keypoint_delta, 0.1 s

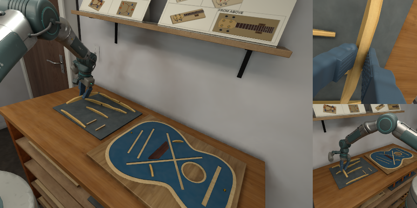R -384 473 870, -22 97 14, -81 -26 53, 13. Base. Camera 548, 7 47 88, 99 -14 0

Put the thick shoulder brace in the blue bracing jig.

R549500466495498501502500496 B500500500
